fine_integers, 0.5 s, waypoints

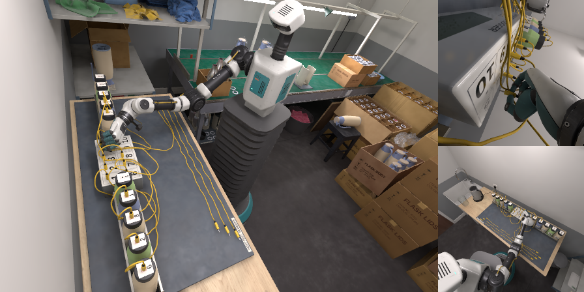R 768 -260 135, 88 -25 -39, 29 96 4, 0, tips 18 36 106, 19 57 108, 6 45 63, -11 43 56, -22 42 51. Base. Camera 1011 446 870, -62 -38 -68, -67 72 21
76836,-26049,13547,3162,19523,-1568,0,1789,3588,10594,1853,5660,10755,641,4493,6261,-1054,4267,5586,-2219,4218,5077,0,0,0

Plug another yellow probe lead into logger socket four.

76906,-25803,12767,3266,19394,-1389,0,1823,4239,10284,1949,5046,10437,643,4473,6314,-1073,4285,5558,-2164,4183,5080,1,-9,0
